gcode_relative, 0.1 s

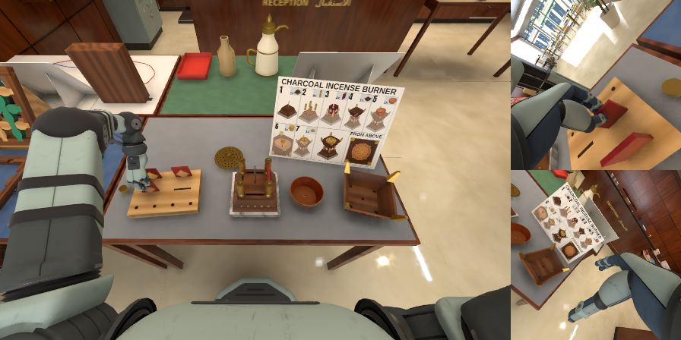R 305 -472 418, 0 0 -100, 100 0 0, 81, tips 13 -11 103, 20 89 104, 5 90 105, -9 34 55. L 463 370 80, 0 0 -100, 100 9 0, 1, tips 13 -31 104, 20 -44 105, 6 -45 104, -8 -34 50. Base. Head 0 55. Camera 126 0 656, 57 0 -82, 0 -100 0

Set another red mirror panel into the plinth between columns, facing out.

T2 G91 G1 X0.2 Y0.0 Z7.1 A0.0 B0.0 C0.0 S0.0
T2 M100 (middle) 0.4 0.9 0.4
